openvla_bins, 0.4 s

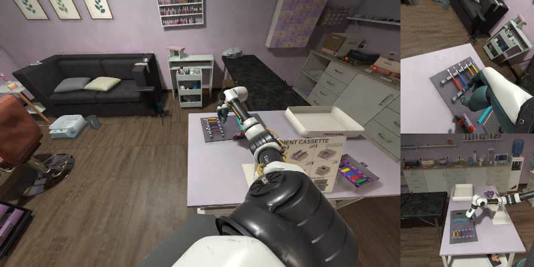R 142 -83 860, 7 81 58, -52 -47 72, 6, tips 15 31 124, 16 62 125, 6 44 74, -10 40 66, -21 39 59. Base. Head -40 45. Camera 712, 0 -70 -71

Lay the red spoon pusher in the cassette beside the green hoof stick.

112 143 174 153 166 172 17 128 128 128 128 128 128 128 128 128 128 128 128 128 128 128 128 128 128 128 128
